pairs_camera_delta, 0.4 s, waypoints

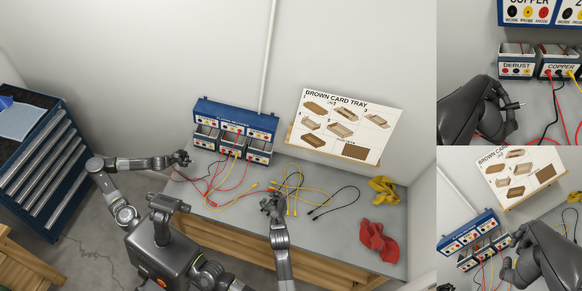R 203 218 1365, -53 -34 77, 81 -48 35, 9, tips 17 29 106, 18 64 108, 6 43 74, -10 40 66, -22 39 59. L -166 92 1796, 62 48 62, -3 81 -59, 2, tips 18 -34 107, 19 -57 108, 7 -44 63, -10 -43 56, -22 -42 51. Base. Camera 1602, -1 -59 -81

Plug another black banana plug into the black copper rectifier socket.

R: position x=+0 y=+0 z=+0 thumb thumb_x=+0 thumb_y=+0 thumb_z=+0 index index_x=+0 index_y=+0 index_z=+0 middle middle_x=+0 middle_y=+0 middle_z=+0 ring ring_x=+0 ring_y=+0 ring_z=+0 little little_x=+0 little_y=+0 little_z=+0 | L: position x=-5 y=-9 z=-25 rotation rx=+0.0 ry=-2.5 rz=-7.6 grip=-2 thumb thumb_x=+0 thumb_y=-8 thumb_z=-4 index index_x=+1 index_y=+8 index_z=-4 middle middle_x=+0 middle_y=-1 middle_z=-1 ring ring_x=+0 ring_y=+0 ring_z=+0 little little_x=+0 little_y=+0 little_z=+0 | base forward=+0 left=+0 turn_left=+0.0
